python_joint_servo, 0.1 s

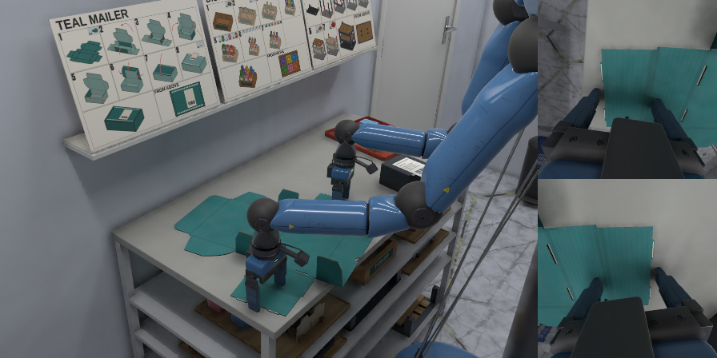R joints -4 4 90 4 -93 8, 459 -175 16, 1 6 -100, -6 -100 -6, 94. L joints 11 21 67 3 -89 -28, 545 289 16, -1 -6 -100, -30 -95 6, 94. Torso joints 770. Base. Camera 259 1201 840, 26 -84 -48, -95 -30 0
right.servo_j([-0.072, 0.064, 1.571, 0.062, -1.626, 0.135])
right.gripper.move(0.094)
left.servo_j([0.185, 0.359, 1.172, 0.058, -1.557, -0.495])
left.gripper.move(0.094)
torso.move(0.770)
base.move(0.000, 0.000, 0.000)

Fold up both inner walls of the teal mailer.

right.servo_j([-0.083, 0.071, 1.555, 0.067, -1.619, 0.148])
left.servo_j([0.175, 0.356, 1.169, 0.062, -1.555, -0.485])
